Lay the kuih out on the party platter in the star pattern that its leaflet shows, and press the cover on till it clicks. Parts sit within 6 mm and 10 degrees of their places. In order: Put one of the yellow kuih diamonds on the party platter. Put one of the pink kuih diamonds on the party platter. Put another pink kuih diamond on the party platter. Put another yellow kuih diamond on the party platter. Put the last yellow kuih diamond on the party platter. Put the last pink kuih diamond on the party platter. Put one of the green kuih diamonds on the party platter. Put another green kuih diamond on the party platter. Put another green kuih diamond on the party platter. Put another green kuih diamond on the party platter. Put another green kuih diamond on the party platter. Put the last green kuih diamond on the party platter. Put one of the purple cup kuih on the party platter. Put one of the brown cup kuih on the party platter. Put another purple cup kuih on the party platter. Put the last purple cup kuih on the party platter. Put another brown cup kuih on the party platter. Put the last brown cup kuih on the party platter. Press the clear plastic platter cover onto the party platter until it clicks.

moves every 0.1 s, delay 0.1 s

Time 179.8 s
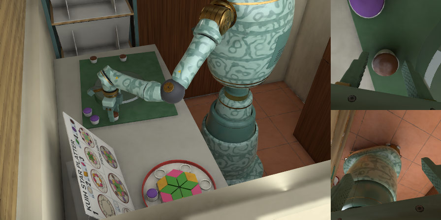C543 R555769648500600500557500582110e617703684 L440758513499600500520500598055e504696479

hold
hold
hold
L500499499
L503495496
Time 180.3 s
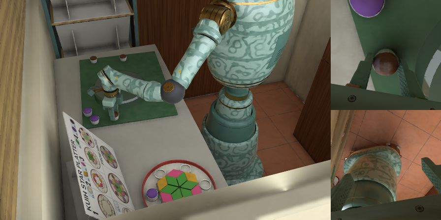C543 R555769648500600500557500582110e617703684 L440758512500600500520500598039e504696479

L508490492
L520489482e518490479
L530490471e529488472
L537492464e538488471
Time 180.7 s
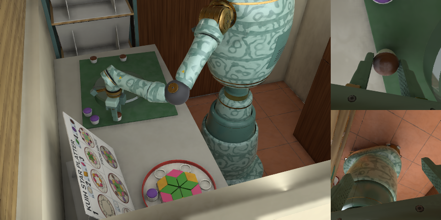C543 R555769648500600500557500582110e617703684 L448754505499600500520500598039e512692470

L539493463e543491475
L540493462e547495481
L540493461e549497486
L540493461e550498490
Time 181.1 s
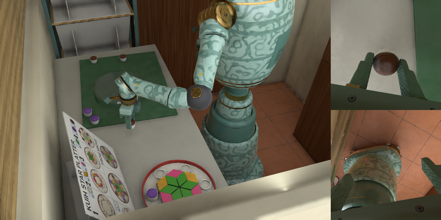C543 R555769648500600500557500582110e617703684 L466750487499600500521500598039e532689462

L541494461
L541495461
L540495461
L540495461e546504509
